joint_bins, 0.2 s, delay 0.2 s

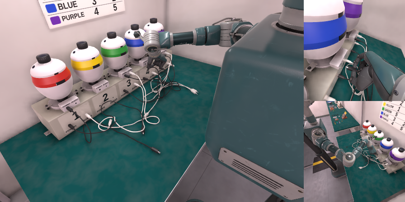R joints 67 55 -77 96 -140 94 -43, 597 -337 111, 35 8 -93, 0 -100 -9, 1, tips 19 35 106, 22 56 108, 6 46 62, -10 43 55, -22 42 50. Torso joints 703. Base. Camera 63 287 538, 51 -59 -62, -77 -64 -3

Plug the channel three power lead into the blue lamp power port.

128 127 128 127 129 130 129 0 128 128 128 128 128 128 128 128 128 128 128 129 128 128 128 128 128 128 128
